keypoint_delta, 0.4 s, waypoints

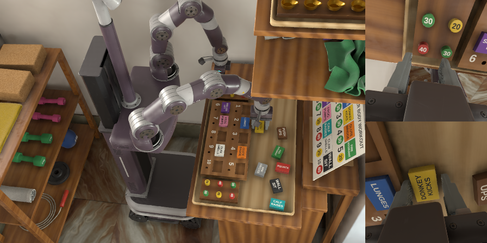R 192 1635 1121, -1 100 0, 99 1 -16, 50. L 27 1570 1364, -1 100 -1, -17 -1 -99, 47. Base. Camera 2443, -8 81 58, 99 10 0

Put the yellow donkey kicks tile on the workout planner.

R500500501520500495479500502 B500500500
